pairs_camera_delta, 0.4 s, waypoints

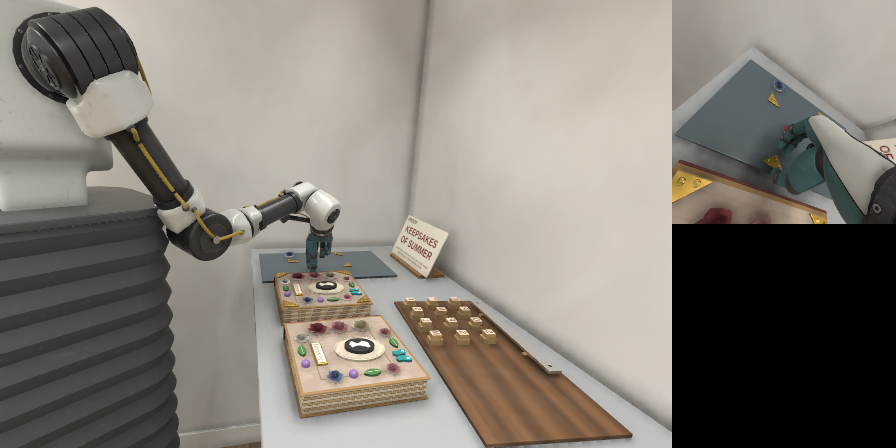R -69 126 1034, -5 97 23, -12 -23 97, 28, tips 15 26 124, 24 68 125, 6 68 125, -10 41 66, -21 39 60. Base. Camera 398, 5 -97 -23

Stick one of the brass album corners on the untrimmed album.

position x=+0 y=+13 z=+4 rotation rx=+0.1 ry=+0.0 rz=-0.1 grip=+1 thumb thumb_x=+0 thumb_y=+1 thumb_z=+0 index index_x=+0 index_y=+0 index_z=+0 middle middle_x=+0 middle_y=+0 middle_z=+0 ring ring_x=+0 ring_y=+0 ring_z=+0 little little_x=+0 little_y=+0 little_z=+0 | base forward=+0 left=+0 turn_left=+0.0
